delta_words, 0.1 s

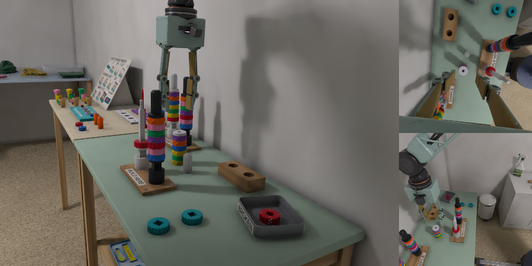R -59 179 959, -2 100 -1, -86 -2 -50, 68. Camera 377, 1 27 96, 100 -3 0

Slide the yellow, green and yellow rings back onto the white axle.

R right 6 down 35 away 5 tipaway 1 tipright 1
